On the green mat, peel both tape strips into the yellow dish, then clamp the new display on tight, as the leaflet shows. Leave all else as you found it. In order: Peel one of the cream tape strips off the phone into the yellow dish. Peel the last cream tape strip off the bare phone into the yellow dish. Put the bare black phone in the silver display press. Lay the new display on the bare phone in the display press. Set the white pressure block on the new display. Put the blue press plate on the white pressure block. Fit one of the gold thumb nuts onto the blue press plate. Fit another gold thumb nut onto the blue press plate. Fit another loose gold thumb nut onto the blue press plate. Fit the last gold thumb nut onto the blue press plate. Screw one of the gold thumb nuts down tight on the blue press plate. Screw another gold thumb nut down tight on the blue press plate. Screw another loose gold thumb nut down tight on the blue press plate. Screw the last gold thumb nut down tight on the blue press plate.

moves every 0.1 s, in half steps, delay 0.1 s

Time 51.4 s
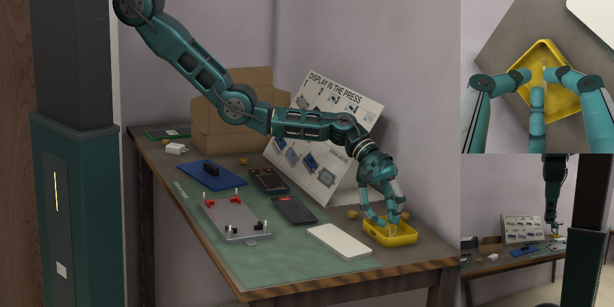C520 R601665616528590466448544573017t500483652i515509653m485509652e512610661

hold
hold
hold
R500488500t500497500i502501500m498501500
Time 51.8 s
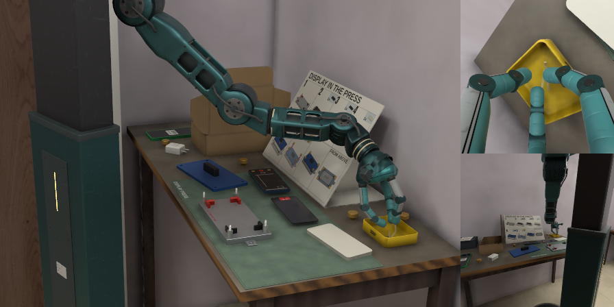C520 R601665616528590466448544573017t500483652i515509653m485509652e512610661

R500476500t500491500i507504500m493504500
R498472501t500486500i512507500m488507500
R499476503t500484500i515509500m485509500
R500486500t500483500i516509500m484509500
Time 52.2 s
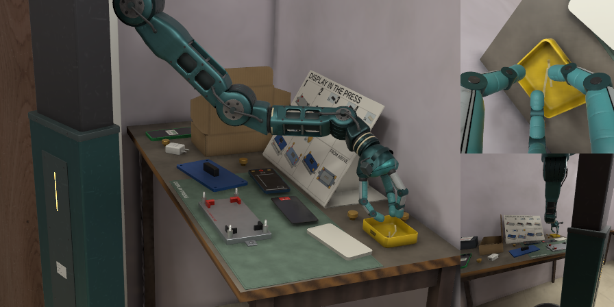C520 R601660616529590466448544573037t500472653i523513653m477513652e511610661

Rt500483500i516509500m484509500
R500500500t500482500i516509500m484509500
Rt500482500i516509500m484509500
Rt500484500i515509500m485509500
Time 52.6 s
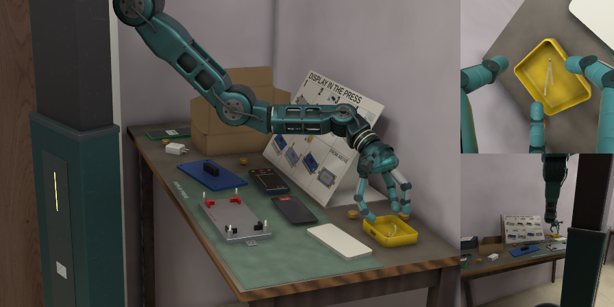C520 R601659616528590467448544573081t500450653i542524653m458524653e511610661

hold
hold
hold
R500498500
R500486500e500488500
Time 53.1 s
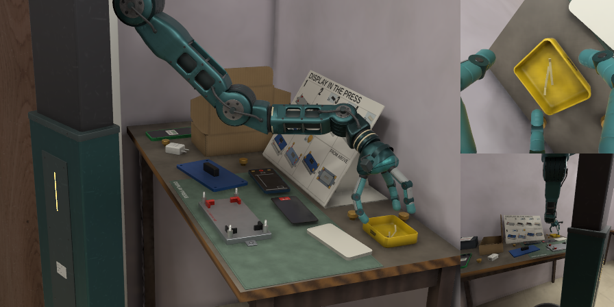C520 R601659616528590466448544573108t500437653i554531653m446531653e511610661

R500470500e500472500
R500456500e498462501
R500452500e498460501
R498456501e498460501
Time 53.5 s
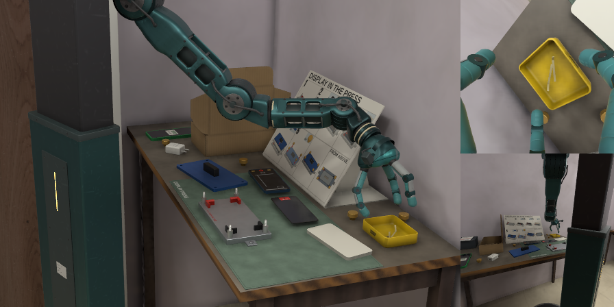C520 R602652616529590466448544573109t500437653i554531653m446531652e511604661

R500470500e500458500
R500488500e500474500
hold
hold
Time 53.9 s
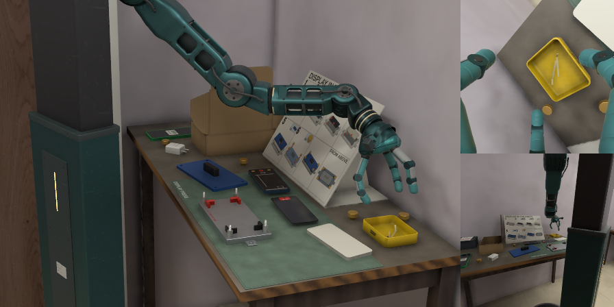C520 R601647616528590466448544573109t500437653i554531653m446531652e511598661

hold
hold
R484498513501498502500
R467496531504496503500
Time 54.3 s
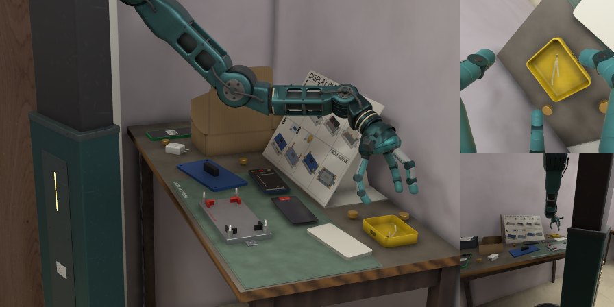C520 R601647616528590466448544573109t500437653i554531653m446531652e511598661

R444496552506496506500
R427492568507494510500
R418492580508492511500
R413494584508492511500
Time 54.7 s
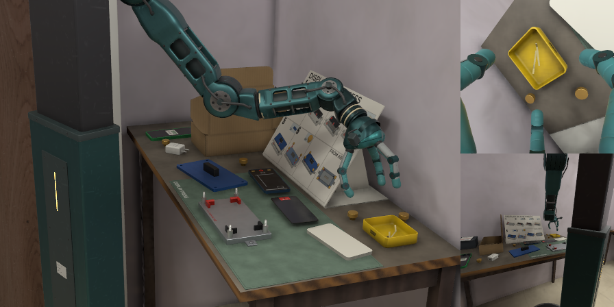C520 R591646626526592471444539573109t500437653i554531653m446531652e501608666

R415496588508492511500
R416496590509492513500
R420498592511494512500
R423500595511494512500
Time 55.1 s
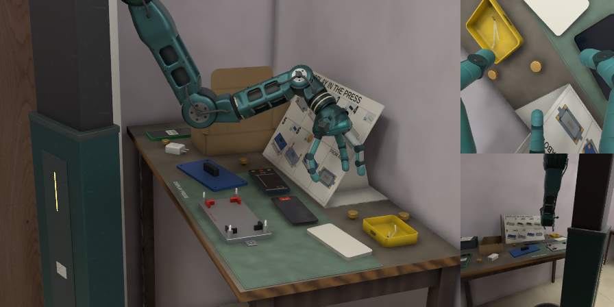C520 R571645647520596478436529571109t500437653i554531653m446531652e485617673

R428502599511496512500
R432504603511496512500
R437506603511496512500
R440508604511498512500
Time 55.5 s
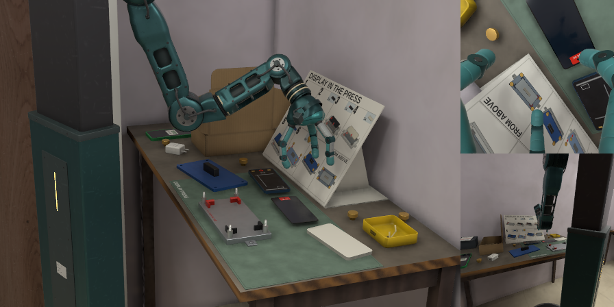C520 R556645668514598486432519571109t500437653i554531653m446531652e476620678

R441512606511498512500
R444518604513498511500
R451538591513500511500
R462552574513500511500
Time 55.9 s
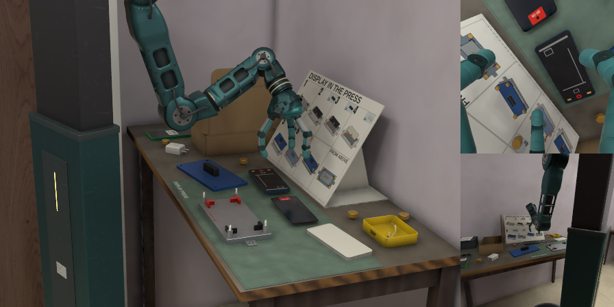C520 R543648689506600494430509571109t500437653i554531653m446531652e472621682

R479552545510500511500
R491540518506500508500
R497524504
hold
